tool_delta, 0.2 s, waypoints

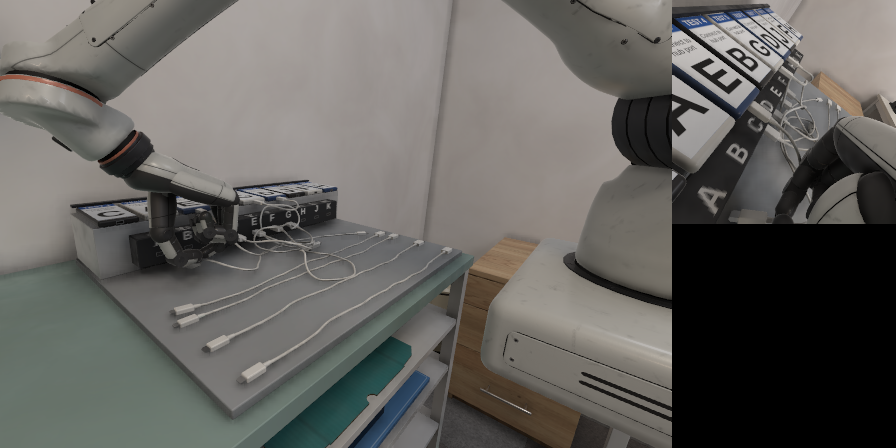R -209 215 500, 8 99 6, 66 -10 75, 0, tips 25 56 154, 27 73 157, 9 62 95, -14 59 85, -31 58 77. Base. Camera 254, 1 27 96, 100 -5 0

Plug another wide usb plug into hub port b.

R497498500500500494500t501509495i502492495m500500499r500500499l500500499 B500500500
